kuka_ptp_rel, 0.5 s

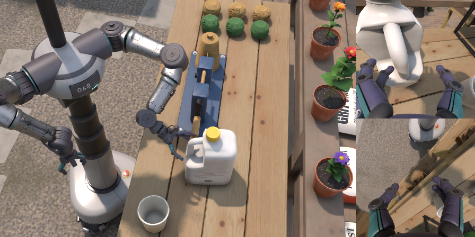R joints 147 29 21 123 -54 -44 -40, 286 -177 214, 1 3 -100, 3 100 3, 52, tips 0 -32 96, 8 31 97, -8 31 97. L joints 95 28 65 103 33 85 25, 454 152 194, 76 36 -54, 44 -90 1, 77, tips 0 39 96, 8 -60 89, -8 -39 97. Torso joints 384. Camera 960 -320 1385, -43 37 -83, 64 77 1

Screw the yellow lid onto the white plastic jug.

R: PTP_REL {A1 -9.65, A2 -1.03, A3 5.35, A4 -4.12, A5 6.97, A6 19.17, A7 14.61}
R: GRIP(51.4)
L: PTP_REL {A1 3.19, A2 -3.43, A3 11.74, A4 -1.78, A5 18.92, A6 15.06, A7 22.86}
L: GRIP(65.4)
L: SET_index({index_x 0.0, index_y 11.9, index_z 3.2})
SET_torso({t1 -0.8})
